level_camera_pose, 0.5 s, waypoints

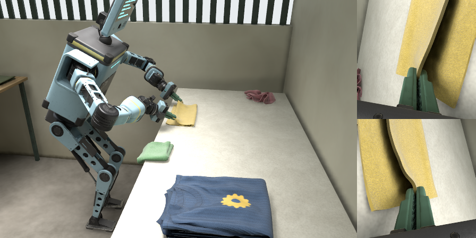R -25 692 1554, 79 50 36, 55 -83 -6, 3. L 10 694 1814, 75 53 -39, -55 83 8, 3. Base. Camera 1540, 0 41 91, 100 0 0
R494673638579550536555417494003 L503673703575553461445583508003 B500500500

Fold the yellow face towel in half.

R488676640584541535546411495000 L497676704580544460454589506000
